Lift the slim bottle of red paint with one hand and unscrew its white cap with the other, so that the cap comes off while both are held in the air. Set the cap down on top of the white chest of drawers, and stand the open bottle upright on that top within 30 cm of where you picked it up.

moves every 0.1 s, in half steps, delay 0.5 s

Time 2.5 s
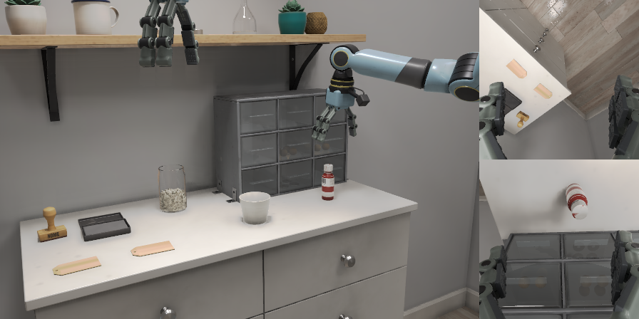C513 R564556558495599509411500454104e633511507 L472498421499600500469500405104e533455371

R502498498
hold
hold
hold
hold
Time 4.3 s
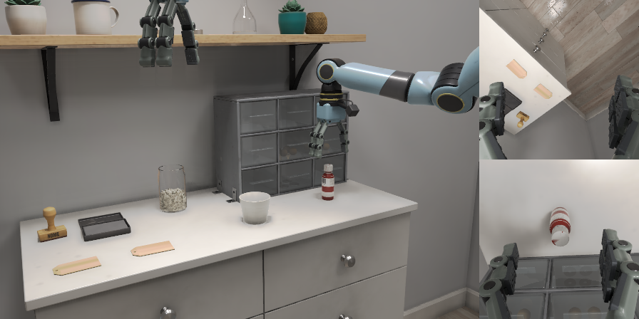C513 R559564552500600500411500455078e621516502 L472498421500600500469500405104e533455371

R500506500
hold
hold
R502498500500500500460
hold
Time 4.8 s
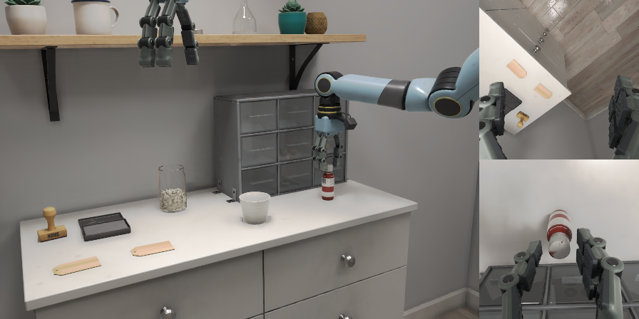C513 R559573553500600500411500455040e619519500 L472498421500600500469500405104e533456371

hold
hold
hold
hold
hold
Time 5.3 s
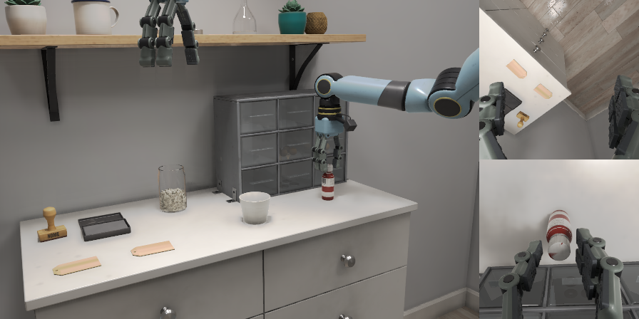C513 R558573553500600500411500455035e618519500 L472498421500600500469500405104e533455371

R499490496
R497480493
R494466489
R493452484
R490438479 L500498498
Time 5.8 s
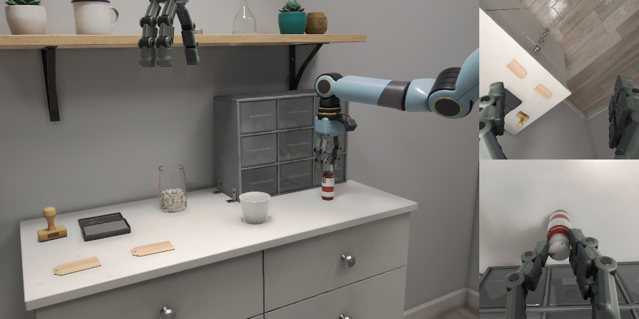C513 R559573553500600500411500455023e618519500 L472498421500600500469500405104e533455371

R491432477
R492438480 Le498508498
R493450484
R494464489
R495476493
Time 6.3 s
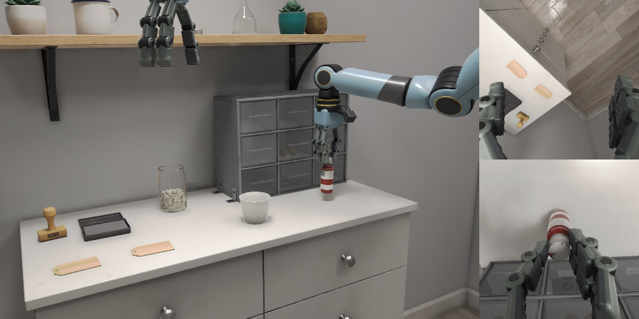C513 R557566551500600501411500455023e619518501 L472498421500600500469500405104e533455371

R499486496
hold
R500498498
hold
hold
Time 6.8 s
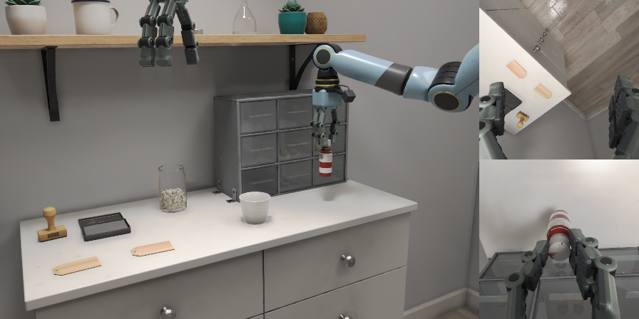C513 R555553547500600500410500455023e619516502 L472498421500600500469500405104e533455371

hold
R489498485503506503500
R474496470505512507500 L502500498e496510501
R456496449508522510500 L502508498505494497500e492528500
R442494436507528514500e483532474 L500518498510488492493e487548493
R431494423505532515500 L503532497516480485500
R424490416502536517500 L501542496523472480488
R424496410498538518500 L505560497530464474500
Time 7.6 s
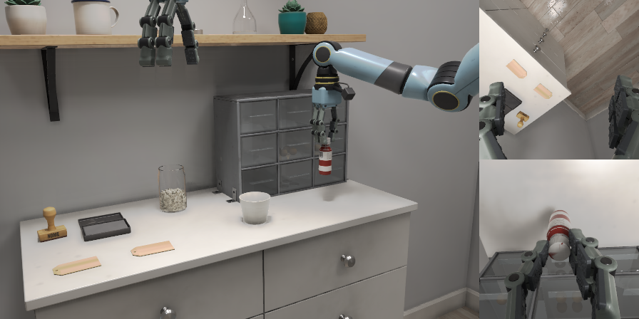C513 R554552546500600501410500457023e619516502 L472498421500600500469500405104e533455371

R424494410494536517500 L504568499536458469491
R426494410490536516500 L504570499538454467500
R426492410488536516500 L502570498538454467492
R428492408487536513500 L502570498538454467500
R428492406485534511500 L502570498538454465492
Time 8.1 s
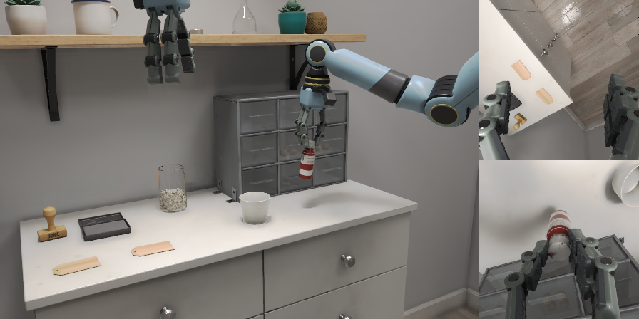C513 R539551529489599508402491480023e613524495 L473503421508599511482512402092e530468369

R429494405482534508500 L502568498538454465500
R431494405480534506500 L500566498538454467492
R433494405481536504500 L500566498538454467500
R435494406481536502500 L500568498540454468493
R435492404480536500500 L498568498540452468500
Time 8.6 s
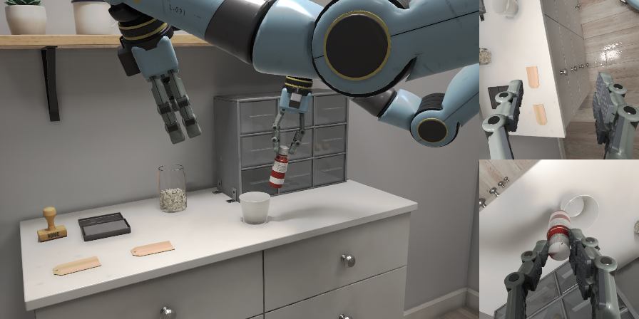C513 R520550507479598506403478513023e599531479 L473520421522585547527541413076e528495359

R435492404480536496500 L498568498538452467500
R435492404481536494500 L498566498538454467500
R436492402483536492500 L497566495540454468500
R438492402484536490500 L495566495537454469500
R440492401486536489500 L495564495535456471500
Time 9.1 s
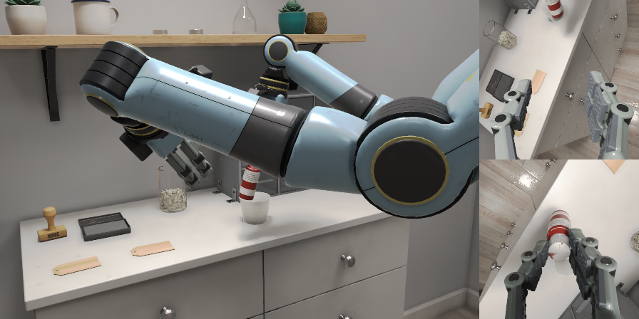C513 R502549483475597497413479546023e583531461 L473537421518558580570550448057e536520346

R443492406488536489500 L497552495530462476500
R446494410490536490500 L498542498523470480500
R455494425492530490500 L498528498515478487500
R466496441493522492500 L498520498510486490500
R476496460497516495500 L500510498505492495500
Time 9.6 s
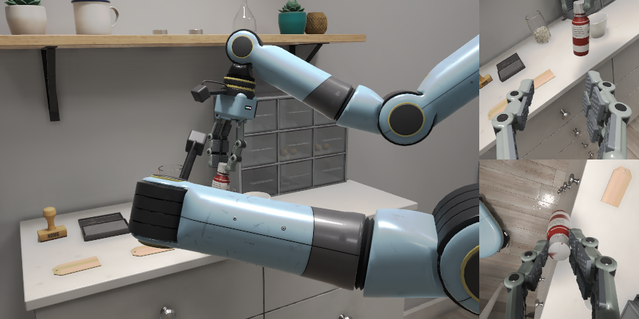C513 R486547458480597489432494573023e568522445 L472554420494526596594534497056e551538338

R483496474498512498500
R491496486
R499498496498502500500
hold
hold
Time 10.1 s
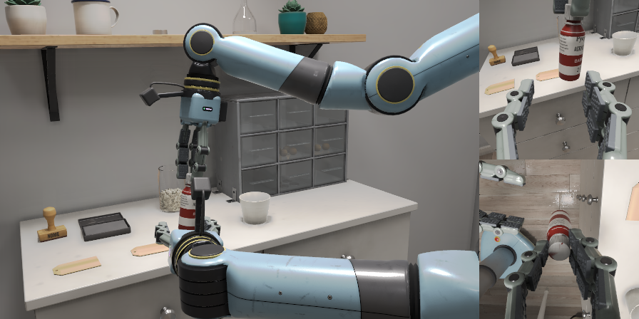C513 R473546437487598486454506589023e558508435 L472564419474511596596517524056e560544336

R500498500
hold
hold
hold
L497502514
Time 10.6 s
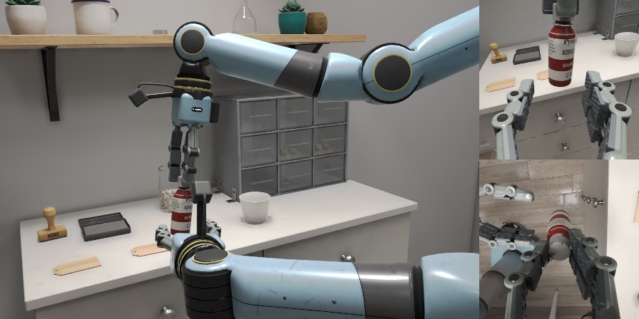C513 R471546433488598486459508591023e556504434 L472565419473511596595516526056e561544336

L494504527502500500497
L491504541
L492506545500500500496
L490502545
L489504539
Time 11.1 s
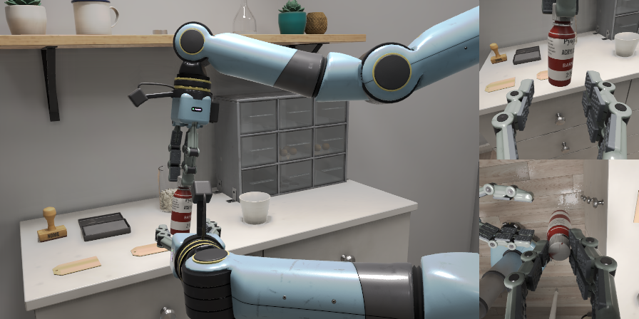C513 R471546433488598486459508591023e556504434 L472565419473511596595516526056e561544336

L492502527
L494502517
L498500510
hold
hold
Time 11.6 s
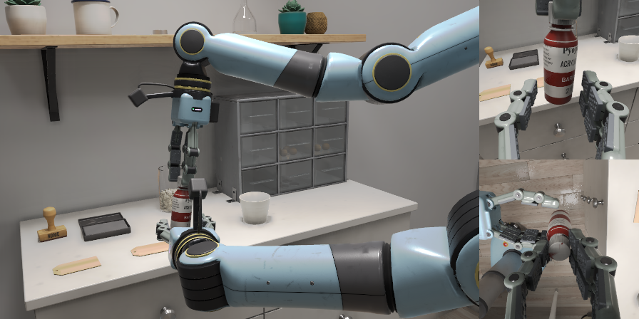C513 R471546433487598486459508591023e556504434 L469566430473510596595516525050e555539343

L502498498500500500460
L502498498500500500460
L500498500500500500460
L500498500500500500460
hold
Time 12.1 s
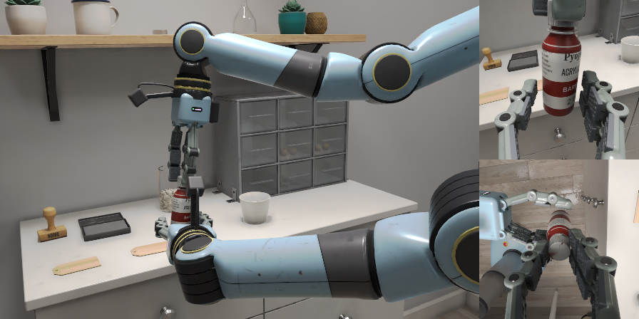C513 R471546433488598486459508591023e556504434 L468566433473510596595516526050e552536346

hold
hold
hold
R502498500503474503500
R502498500508444508500
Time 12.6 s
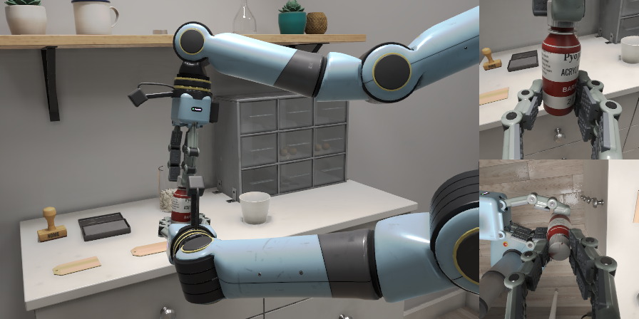C513 R471546434488598486459508591023e556504434 L468566433473510596595516526032e552536346

R502498500512414513500
R502498500513396515500
R500498500515386518500
R500498500515384518500
R502498500515384518500
R502498500515384518500
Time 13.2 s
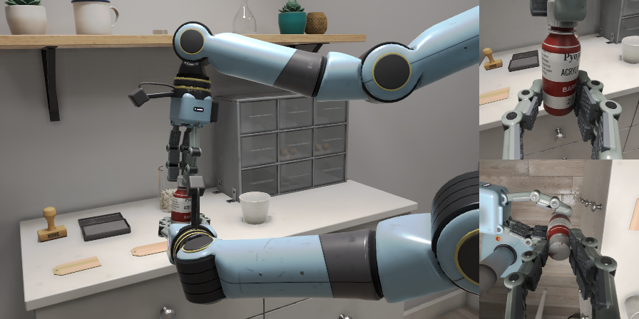C513 R471546434488598486444505583023e556504434 L468566433472510596595516526032e553536346

R500498500515384518500
R500498500515384518500
R500498498515384518500
R500498498513384517500
R500498498513384517500
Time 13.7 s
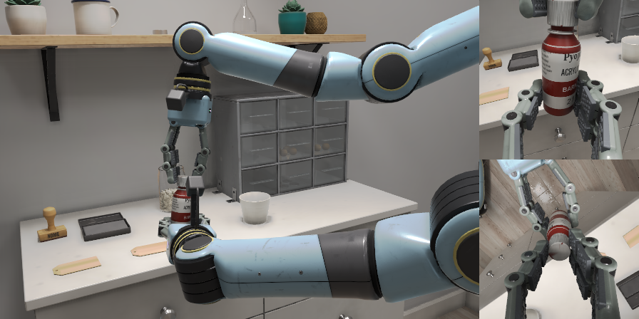C513 R471546434488598486401488501023e556504434 L468566433473510596595516526032e552536346

R500496500513384517500
R500498498513382517500
R500496498513382517500
R500498498513384517500
R502498498513384517500
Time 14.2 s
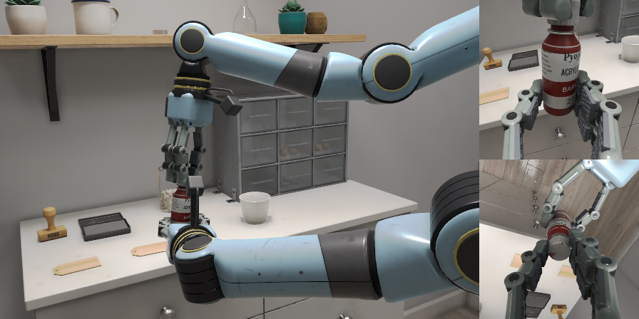C513 R471546434488598487450482415023e556504433 L468566433473510596595516526032e552536345

R502498498513384517500
R502498498513382517500
R502498498513382515500
R502498498513384515500
R502498498513384515500
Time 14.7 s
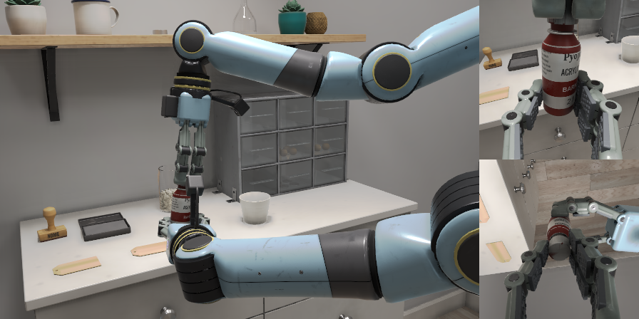C513 R471545434488598487548495413023e556504433 L468566433473510596595516526032e552536345

R502498498515384516500
R502498498515384516500
R502496498513388515500
R502492500510414512500
R504486501507444508500
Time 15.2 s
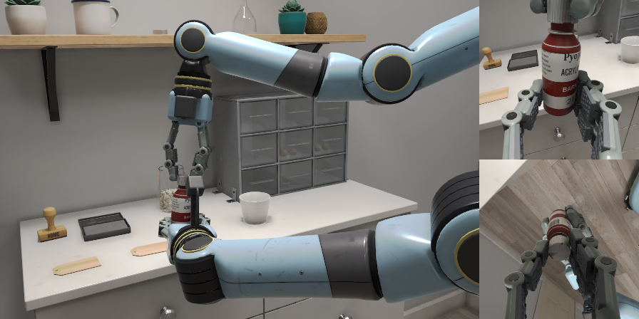C513 R471545434487598486599513496023e556504433 L468566433473510596595515526032e552536345

R504488501503472505500
hold
hold
hold
R503488503
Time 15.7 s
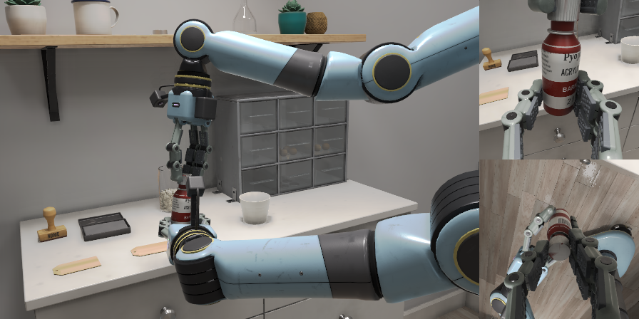C513 R471545434487598486559519578023e556504434 L468566433473510596595516525032e552536345

R508476510502504500500
R518474529501510504500
R532484550501518506500
R545504573501524506500
R552518589503528507500
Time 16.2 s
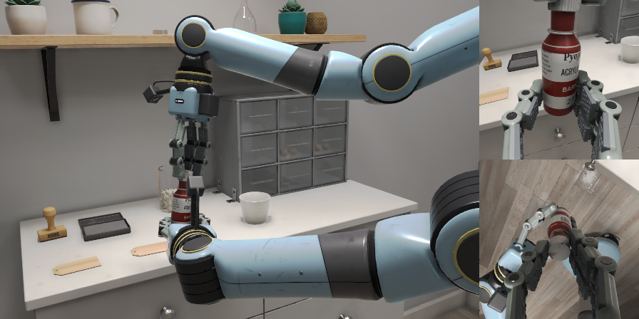C513 R471543434487598485549519585023e556504434 L468566433473510596595516525032e552536346

R557530594503530505500 L496494501500498498500
R557536592502532502500 L490490500502494498500
R558540589502532500500 L484482500507492497500
R560542589502532500500 L480478500509490496500
R561542587500530498500 L474472498510488492500
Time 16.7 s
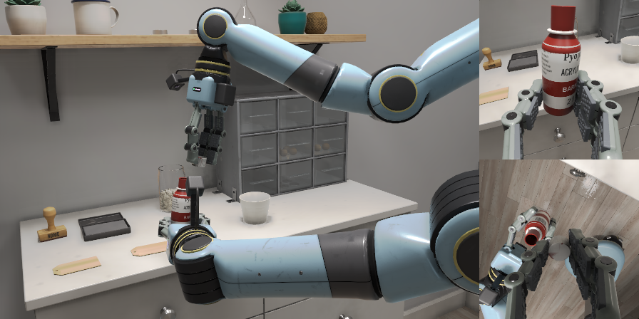C513 R478540445480597488559521578023e561513437 L468566433473510596595516525032e552536346

R563544586501530496500 L470470497510486492500
R564544584501530494500 L467470499510484492500
R564546580499532494500 L469472499510484494500
R562548579499532494500 L476474499510488494500
R565550578498532491500 L482480498507490495500
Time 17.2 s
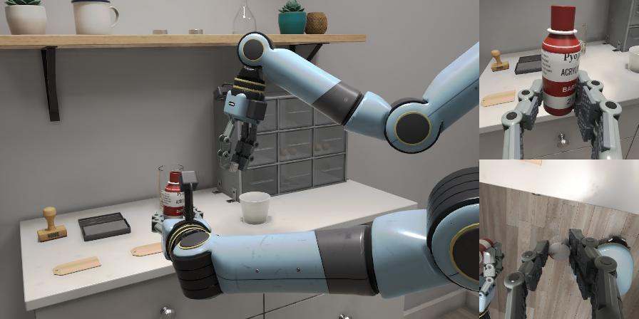C513 R492549468476597496577522560023e574528448 L464563433468507594594512531032e552535346

R565550576498530489500 L486484499505492497500
R566552574499530487500 L490488500504494499500
R568556572499530487500 L494492499
R567558570496530489500
R565562566496530489500
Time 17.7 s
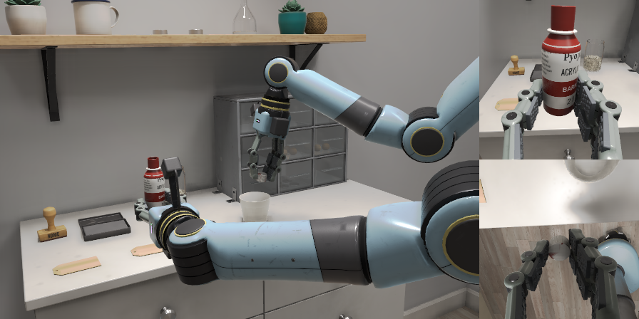C513 R508561489480598502591518536023e588535462 L457556433457501590590502543032e551534347

R560566562497530487500
R550568550497528487500
R539568537496524489500
R522558521499516494500
R510544508500508498500
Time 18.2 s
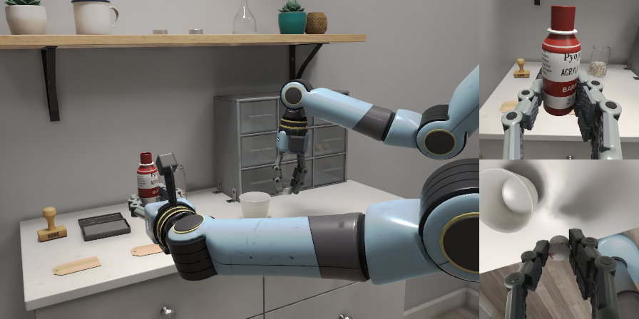C513 R525576507491600502599509510023e601536474 L455554433454500589589501546032e550534348

R502526500
R500516498
hold
hold
hold
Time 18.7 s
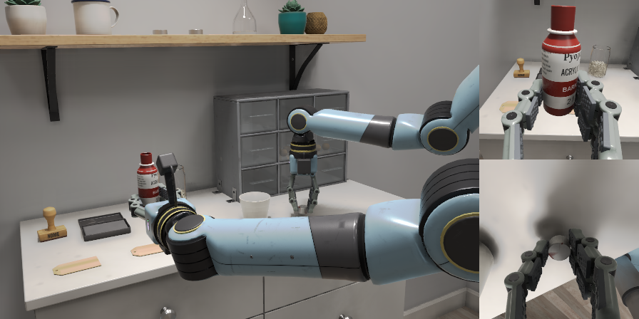C513 R535592518500600500600500490023e605535479 L455554433454500589589501546032e550534348

R500502500500500500521
hold
hold
R500500498
hold
hold
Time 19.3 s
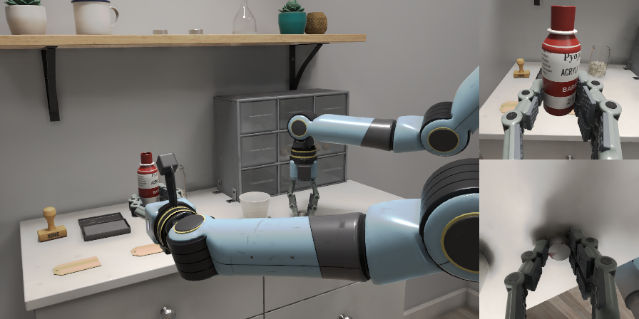C513 R535595518500600500599500490023e604535478 L455554433454500589589501546032e550534348

R502490500
R502474500
R495452493496504501500
R486434481491510504500
R471424463486518509504 L500498500500500498500
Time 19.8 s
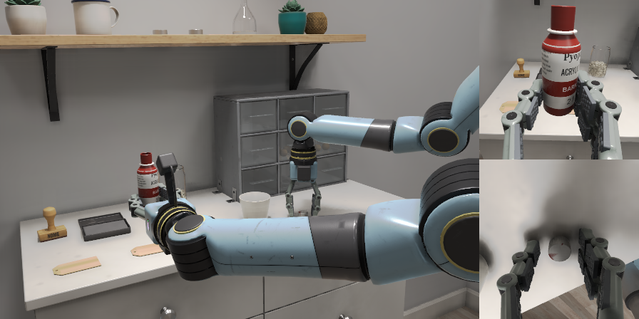C513 R535595517500600500599500490044e604535478 L455554433454500589589501546032e550534348

R455424445481522512500
R444428430479524514507
R437432423479524514500 L500500498
R436436418478524516500
R434438418476526515500
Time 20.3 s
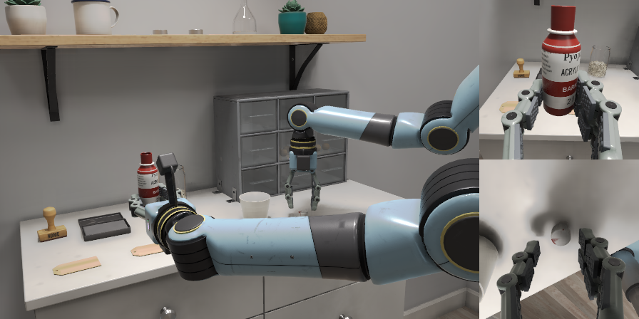C513 R534587516498600498599501487044e605535479 L455554433454500589589501546032e550534348

R434442418476526515504
R432444418479524514500
R433448416479524514500
R431448415478524516500
R432448418478526516500
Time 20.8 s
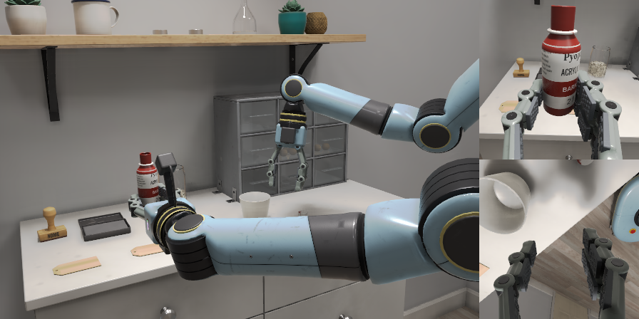C513 R520569499485597483594509466052e600533477 L455554433454500589589500546032e550534348

R432450418478526516500
R430450417478524516500
R430452417478524516500
R430454417478524516500
R430456417478526516500
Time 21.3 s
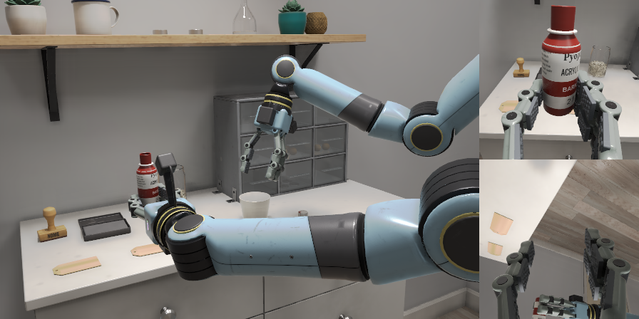C513 R503556479468590471582511444056e591533469 L455554433454500589589500546032e550534348

R428458417479526514500
R430460419481524514500
R438468429483520513500
R451476444485518511500
R463486461490514510500
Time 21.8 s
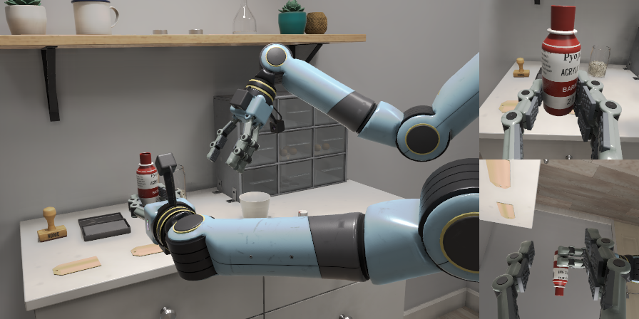C513 R485544458450579464567509426056e582533455 L455554433454500589589500546032e550534348

R473494472492510507500
R483500482
R492498492500502502500
hold
R502500500
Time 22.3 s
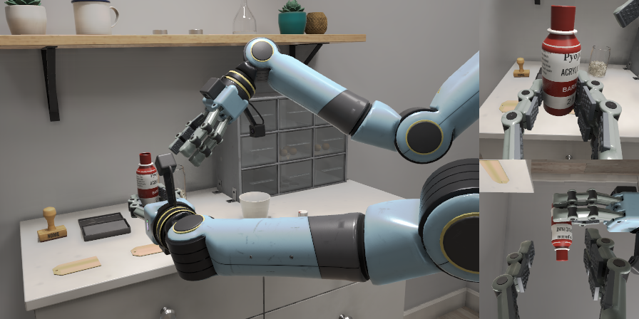C513 R468535439435567463550501414056e576531440 L455554432454500589589500546032e550534348

hold
hold
hold
R493508496
R481520492500500500497
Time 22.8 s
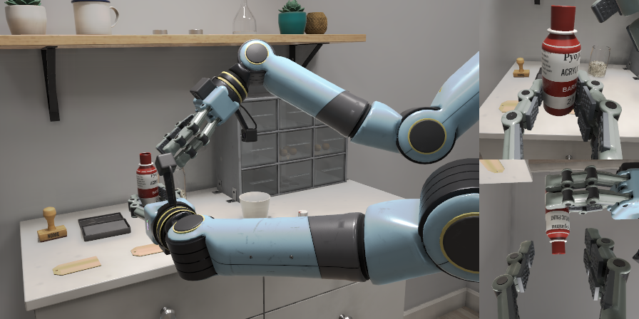C513 R464534435431563464546500411056e574530437 L455554433454500589589500546032e550534348

R472528486
R469530485500500500495
R470528485
R474524486
R480518489
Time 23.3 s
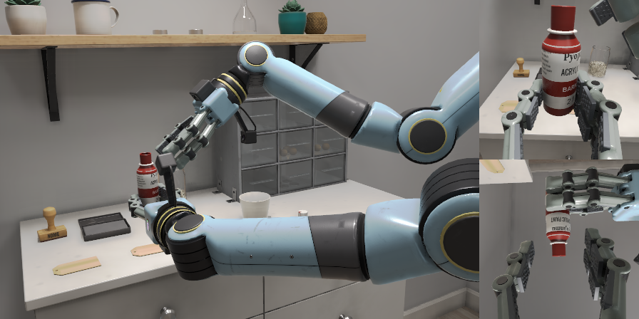C513 R463536434431563464546500411056e574530436 L455554433454500589589500546032e550534348

R486512491
R493506496500502502500
R500502498500502500497
hold
R502498498500500500460
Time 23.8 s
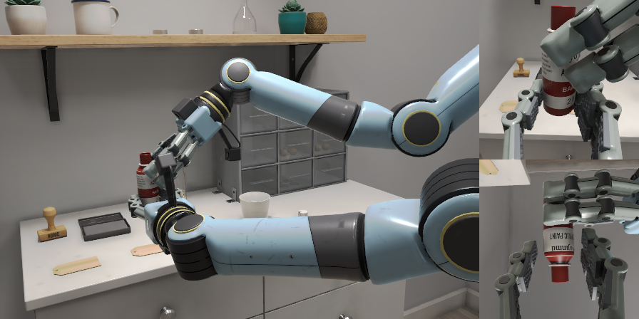C513 R456543431432563464547500412050e571527435 L455554433454500589589500546032e550534348

R500500500500500500460
R500500500500500500460
hold
hold
hold
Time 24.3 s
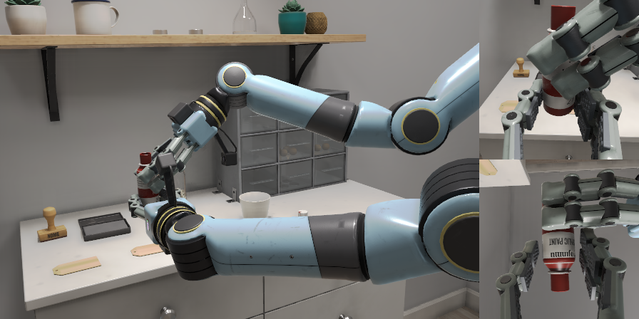C513 R454544430431563465546500411045e570526435 L455554433454500589589500546032e550534348

hold
hold
L502498500500500502523
hold
hold
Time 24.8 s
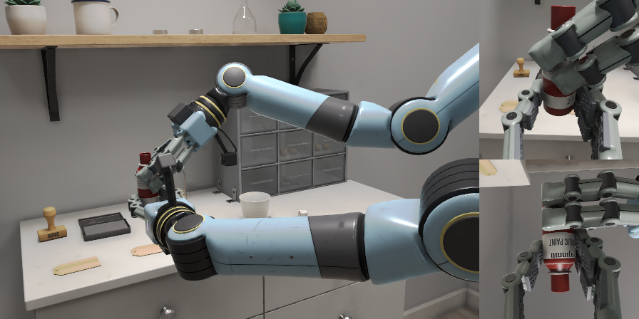C513 R454544430431563465546500411033e570526435 L455554433454500589589500546032e550534348

hold
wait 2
L506500489
L517500471
R505498505 L528500447
R512498513500504502500 L538502429
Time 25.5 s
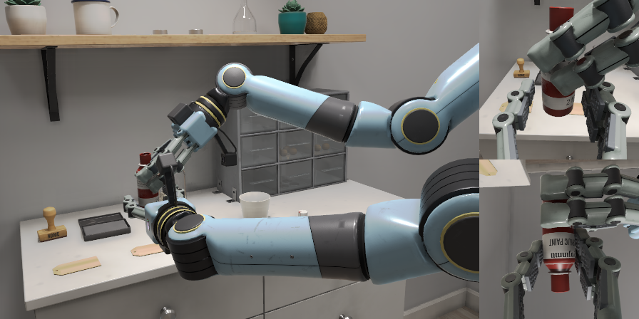C513 R454544430431563465546500411033e570526435 L455554433454500589589500546055e550534348

R523500527500510500500 L545508416500500500514
R534502542500514500500 L550518411
R546504559500518500500 L547522418502502500521
R555506576500524500500 L537522432
R563506587500528500500 L527516451502500500504
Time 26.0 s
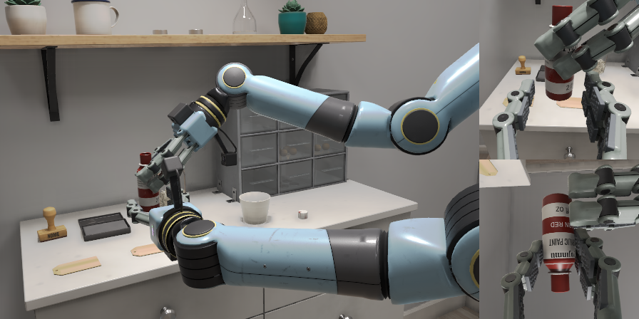C513 R455544431431563465546500411033e570526435 L458555425454500589589500546055e555538345

R569508595500530500500 L520512464
R575512596500530500500 L513506476
R575512596500532500500 L506502489
R575512598500532500500
R575514598500532498500
